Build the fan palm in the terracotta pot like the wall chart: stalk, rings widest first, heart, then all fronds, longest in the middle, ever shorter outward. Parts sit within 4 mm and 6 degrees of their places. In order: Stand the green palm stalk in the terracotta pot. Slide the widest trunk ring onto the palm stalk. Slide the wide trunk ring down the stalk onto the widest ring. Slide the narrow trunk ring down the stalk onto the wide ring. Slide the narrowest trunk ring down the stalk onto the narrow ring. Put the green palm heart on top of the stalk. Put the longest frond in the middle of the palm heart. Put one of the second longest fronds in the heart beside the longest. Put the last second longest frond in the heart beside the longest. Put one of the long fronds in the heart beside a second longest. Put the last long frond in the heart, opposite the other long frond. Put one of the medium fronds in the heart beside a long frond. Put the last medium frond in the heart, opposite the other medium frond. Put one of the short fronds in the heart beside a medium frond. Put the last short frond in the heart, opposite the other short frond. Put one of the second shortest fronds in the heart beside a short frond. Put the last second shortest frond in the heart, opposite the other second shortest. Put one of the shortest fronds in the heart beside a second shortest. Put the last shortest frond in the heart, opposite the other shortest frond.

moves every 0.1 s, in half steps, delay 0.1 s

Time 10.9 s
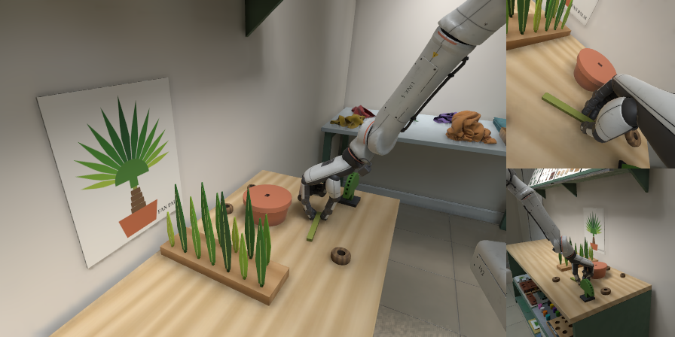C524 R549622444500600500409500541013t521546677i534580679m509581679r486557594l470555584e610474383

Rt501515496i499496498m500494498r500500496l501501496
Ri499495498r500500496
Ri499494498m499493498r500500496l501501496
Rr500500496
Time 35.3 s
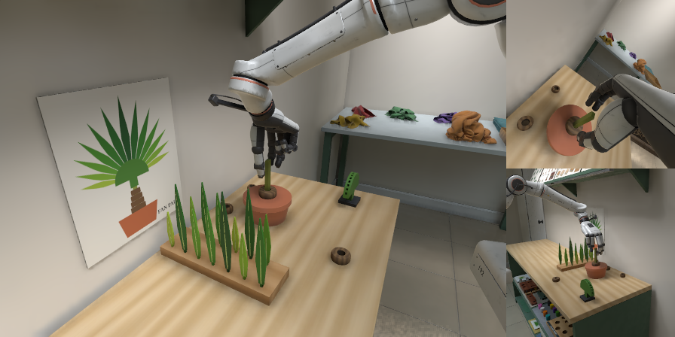C524 R511581448501600500549499587065t521523677i534610678m509609678r486558592l470556584e582482369

R506448496t500501500i500499500m500499500
R515486483l501500500
R530526468500502498500
R543550451502502498500
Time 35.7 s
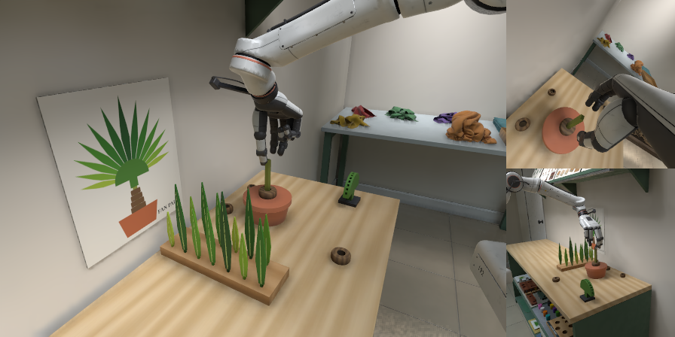C524 R513574446501600500549499587063t521524677i534609678m509609678r486557594l470555585e585478367

R554558438
R558558432
R558558430
R556554432
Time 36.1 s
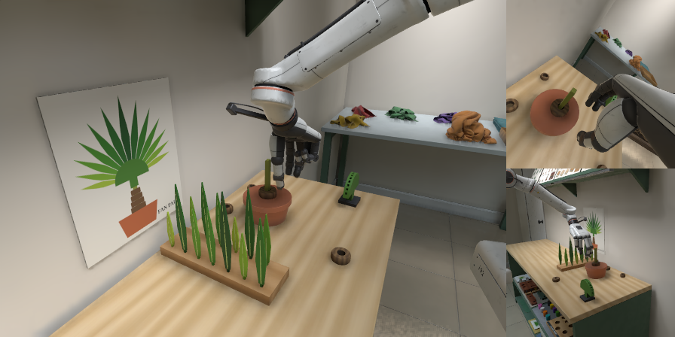C524 R523586435501600502550498587063t521524677i534609678m509608678r486557594l470555585e590473361

R558554430
R558552430
R560552430
R562552430498500500500
